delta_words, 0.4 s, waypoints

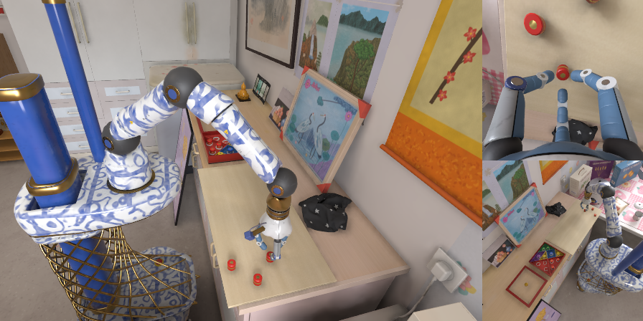R 117 666 518, 1 100 0, -7 0 100, 31, tips 0 -24 147, 21 12 147, -20 12 147. Base. Camera 723, 2 56 83, 100 -4 0

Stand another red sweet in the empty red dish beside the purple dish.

R left 3 down 12 near 1 cw 4 close 1t500500500i500500500m500500500 B501500500
